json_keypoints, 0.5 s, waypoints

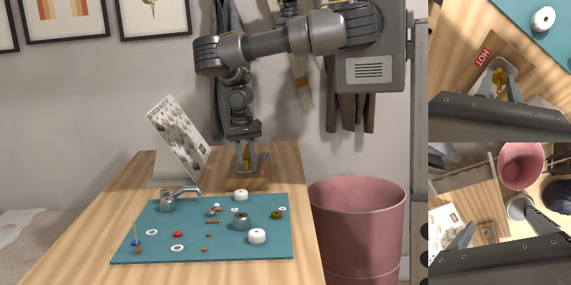R 380 -400 410, 0 0 -100, -97 -24 0, 110. L 450 54 93, 0 0 -100, 79 61 0, 30. Base. Camera -57 1492 575, 38 -89 -26, -92 -37 -10
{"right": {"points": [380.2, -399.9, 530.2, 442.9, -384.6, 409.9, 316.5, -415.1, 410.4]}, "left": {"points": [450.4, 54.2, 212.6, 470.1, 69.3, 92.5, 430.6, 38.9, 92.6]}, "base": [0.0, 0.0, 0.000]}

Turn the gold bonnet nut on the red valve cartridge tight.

{"right": {"points": [380.8, -399.8, 530.0, 443.4, -384.5, 409.6, 317.0, -415.1, 410.3]}, "left": {"points": [451.6, 54.3, 212.4, 471.4, 48.2, 92.4, 431.3, 60.4, 92.5]}, "base": [0.2, 0.0, 0.000]}
